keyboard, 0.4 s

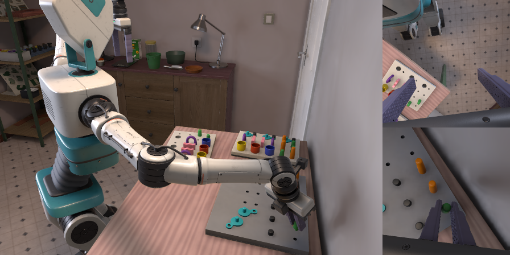R 314 667 696, 37 89 26, 57 0 -82, 19. L -304 341 1386, 0 100 0, -56 0 83, 128. Camera 1555, 0 45 89, 100 0 0

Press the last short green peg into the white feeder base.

R> a30 r36 w63 q3 x19
